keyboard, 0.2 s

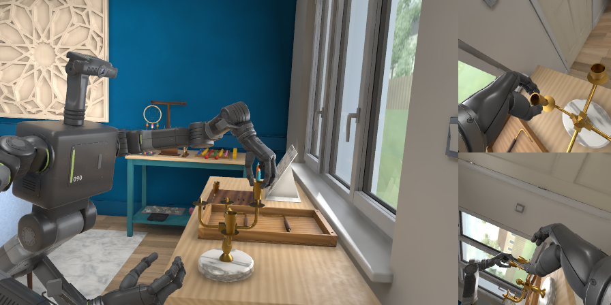R -119 331 661, 44 -42 80, 86 -5 -50, 50, tips 15 14 125, 24 79 125, 6 79 125, -10 40 66, -21 39 59. L 97 226 971, -1 100 1, -84 -2 54, 23, tips 15 -28 124, 23 -65 125, 7 -66 125, -10 -43 56, -22 -42 51. Base. Camera 499, 1 14 99, 100 -5 0

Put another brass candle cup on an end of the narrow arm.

R> x1 L> f6 x15
